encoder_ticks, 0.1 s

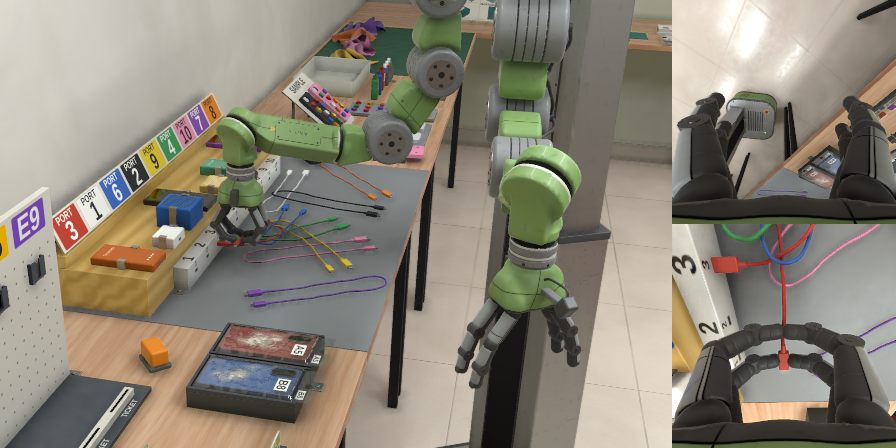R joints 7 -4 25 80 136 126 -23, 469 -245 76, 0 0 -100, -88 47 0, 0, tips 19 -7 130, 18 6 130, -18 11 129, -18 -13 130. L joints 66 -16 82 47 119 150 -122, 249 578 255, 0 0 -100, 100 10 0, 126, tips 18 74 147, 18 -74 147, -18 -74 147, -18 74 147. Torso joints 830. Base. Camera 777 1469 893, -26 -87 -41, -96 28 3
2127,2006,2328,2961,3590,3479,1787,0,19,-7,130,18,6,130,-18,11,129,-18,-13,130,2801,1862,2985,2588,3398,3749,661,126,18,74,147,18,-74,147,-18,-74,147,-18,74,147,830,0,0,2048

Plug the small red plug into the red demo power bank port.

2080,2009,2343,2983,3540,3558,1970,0,19,14,113,18,-24,103,-18,-17,106,-18,17,106,2801,1862,2984,2587,3398,3749,662,126,18,74,147,18,-74,147,-18,-74,147,-18,74,147,830,0,0,2048
